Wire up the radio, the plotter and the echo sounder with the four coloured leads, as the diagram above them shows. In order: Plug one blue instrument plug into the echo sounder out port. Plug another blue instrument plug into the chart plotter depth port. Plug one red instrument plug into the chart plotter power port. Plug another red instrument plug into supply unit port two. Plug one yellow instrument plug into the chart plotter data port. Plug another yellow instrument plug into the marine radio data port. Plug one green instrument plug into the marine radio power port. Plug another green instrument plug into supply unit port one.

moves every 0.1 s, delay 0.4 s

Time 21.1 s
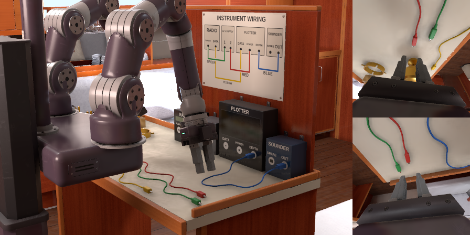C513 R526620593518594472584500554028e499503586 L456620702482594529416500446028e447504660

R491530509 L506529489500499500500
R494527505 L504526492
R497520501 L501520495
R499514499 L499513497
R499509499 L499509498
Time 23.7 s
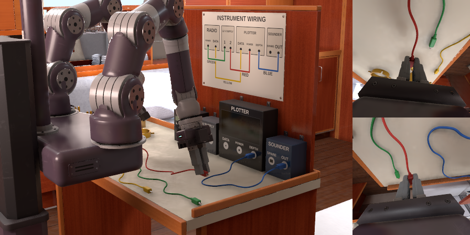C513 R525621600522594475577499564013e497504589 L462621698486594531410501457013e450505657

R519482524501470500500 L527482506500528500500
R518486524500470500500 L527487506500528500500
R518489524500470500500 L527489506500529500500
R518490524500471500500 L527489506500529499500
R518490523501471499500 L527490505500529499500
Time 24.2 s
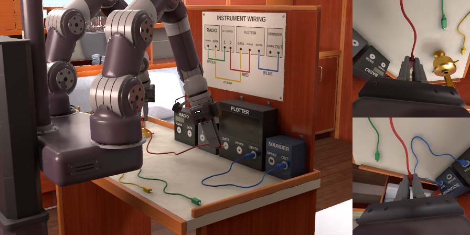C513 R536605613532594489534499594013e495496584 L477605702503594534400500506013e448494653

R516491523501470499500 L527491503500528499500
R514493526500472500500 L529493500500526499500
R511497530500476500500 L532497497500523500500
R505506538500483500500 L537506489500517500500
R497516545501490500500 L541516480500510499500
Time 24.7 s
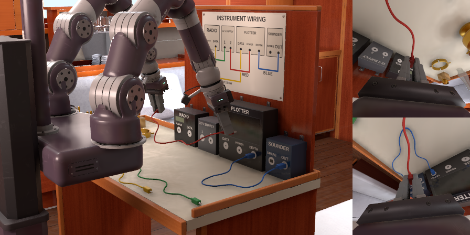C513 R547599626533594508478499598013e499495583 L492599706520594528417501556013e450493656

R492523548 L543523476
R491527546 L541527476500501500500
R495529535 L533529482
R499528523 L523528490
R501522512 L513522496
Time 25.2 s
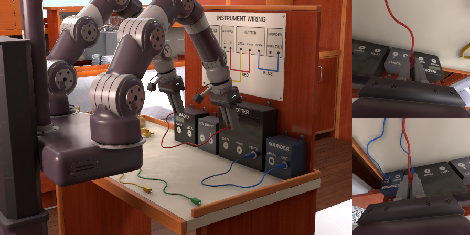C513 R551601645528594519444500583013e504503591 L511601702528594519442501582013e458498657

R501515504 L506514499
R500507499 L501506500
hold
hold
hold
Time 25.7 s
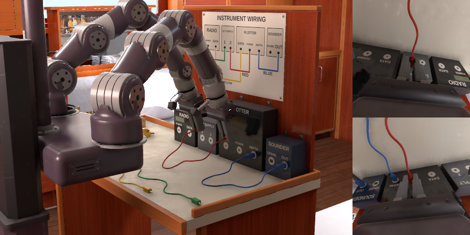C513 R551616663528594520443499582013e505520603 L527616695528594518443501582013e471511657

R501504500 L500504499
R502509501 L501510500
R503515501499500500500 L503515501
R503519502 L503518502
R504516502 L504515503
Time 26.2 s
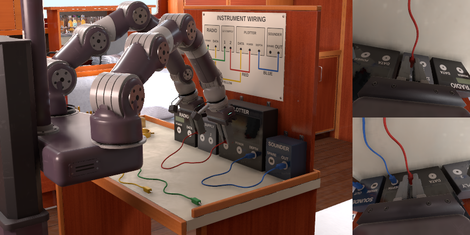C513 R551618663528594520443499582013e506521604 L527618695528594519443501582013e472512657

R505510502 L504510503
R505504503 L505505502
R505501503 L506501503
R506499504 L506499504
R506499504 L506498504
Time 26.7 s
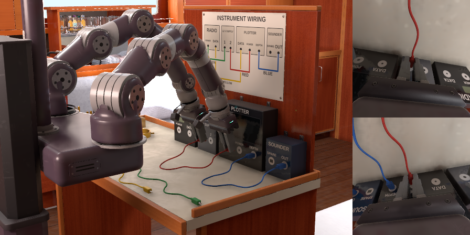C513 R553626664528594519443500582013e508529606 L529626697528594518443501582013e475519660

R505499503 L505499503
R505498502 L505498502501500499500
L504498502
L504498502
hold
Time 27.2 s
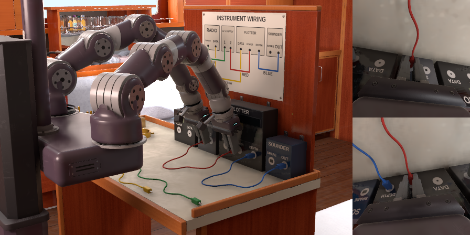C513 R556628667527594519443500582013e509533607 L532628699528594518443501582013e476523661

hold
R506498503501500498500 L505498503
R508498504 L508498505
R510498506502500498500 L510498506
R512499508 L512499507502500498500
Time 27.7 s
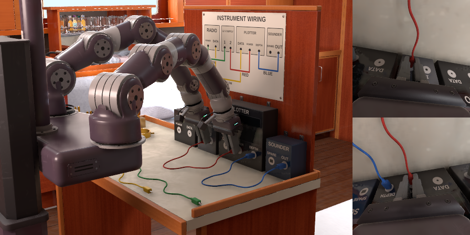C513 R556628667527594519443500582013e510535608 L532628699528594518443501582013e477524661

R514499509 L513499509503500497500
R513499508 L513499508
R513499508 L512499508
hold
hold
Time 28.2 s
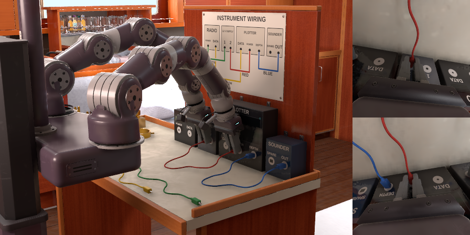C513 R557628668527594518443500582013e510537608 L534628700527595518443501582013e477526661

R509499505 L509499505
R506499503 L505499503501500498500
R502499500 L501498500
R499499498501500499500 L499498498501500499500
R499498498 L498498498
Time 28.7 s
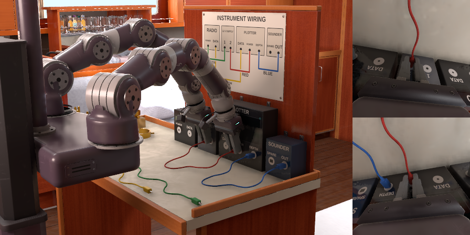C513 R557628668527595518443500582013e511539608 L534628700527594518443500582013e478527661

hold
L499498498
hold
hold
hold
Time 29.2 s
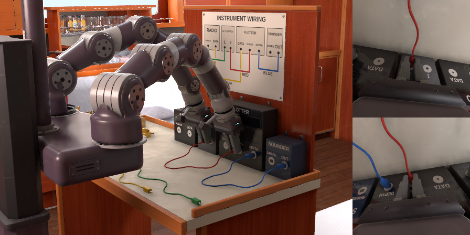C513 R557628668528594519443500582013e510535608 L534628700528594519443500582013e477524661

R498498497
hold
hold
R498497497500500500512 L498498498500500500512
hold
R498497497
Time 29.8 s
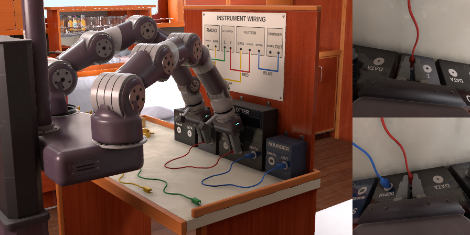C513 R557628668528594520443500582013e509534607 L534628700529594519443500582013e477524661

hold
L500499499
R499494499 L500494499
R498485497 L498486498
R495473492500501500500 L493473495500499500500
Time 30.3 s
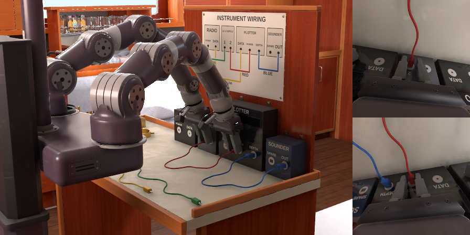C513 R557627667529594520443500582025e509533607 L533627700529594519443501582025e476523661

R495464484500502500500 L487463493500498500500
R497465468500506500500 L479464492500494500500
R502470454500510500503 L473471492500490500503
R505475444499512500500 L470476492500488501500
R507479440499513500500 L468479492500487501500
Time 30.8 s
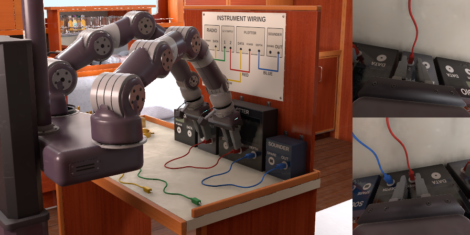C513 R556621666528594520443500582025e508528606 L532622699529594519443501582025e474518659

R507481439499514501500 L467480493500486500500
R507480438499514501500 L466480493500486500500
R507480438499514500500 L466481493500486501500
R506480439499514500500 L466481493500487501500
R507481439499514500500 L467481493499487501500
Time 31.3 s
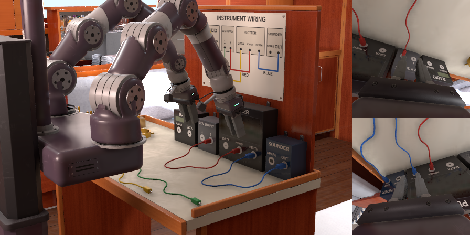C513 R557606642532594515458500591025e506506592 L518606696525594524429501571028e464502653

R507482442499513500500e496480470 L468482493499487501500
R505486455499511500500e496485478 L475485495500490501500
R503490470499508500500e496491486 L483490496500493501500
R501495484e498497493 L491496498500496501500
Re499499498
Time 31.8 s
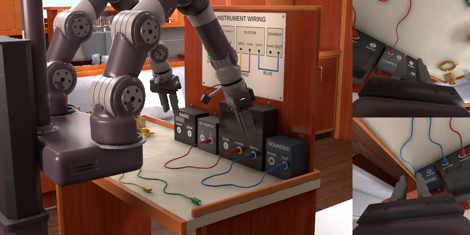C513 R560596609534594507483499598028e504492573 L500596692518594529414501551028e452490647

hold
hold
hold
hold
hold
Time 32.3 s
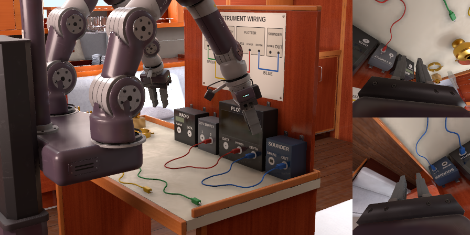C513 R561591595534594502494500600028e502488566 L492592691514594531409500541028e447486644

R500500500 L498499499
hold
hold
hold
B498502500
B493509500
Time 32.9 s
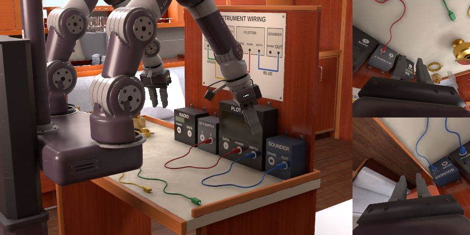C513 R561591595534594502494500600028e502488566 L492592691514594531409500541028e447486644

B486519500
B478529500
B471537500
B467544499
B464548499
B462550500
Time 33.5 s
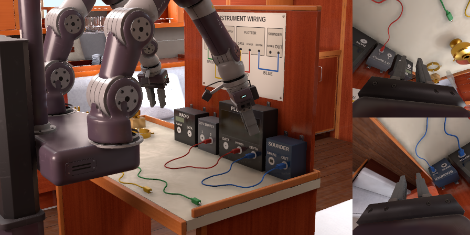C513 R558592596534594502494500600028e497488567 L489592692513594531409500541028e442486645

B461550500
B463548500
B466544500
B471538500
B477530499
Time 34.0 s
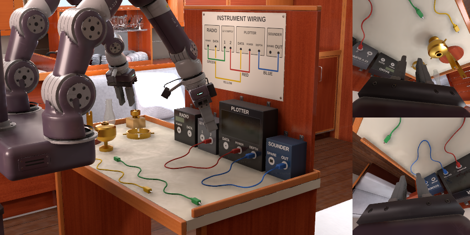C513 R528591606534594502494500600028e469488576 L459592701514594531409500541028e414486654

B484521499
B491512500
hold
hold
hold
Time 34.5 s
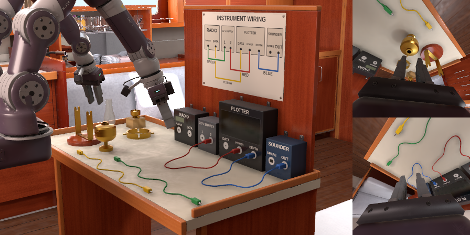C513 R500591615535594502494500600028e442488585 L431592710515594531409501541028e387486663

hold
hold
hold
hold
hold
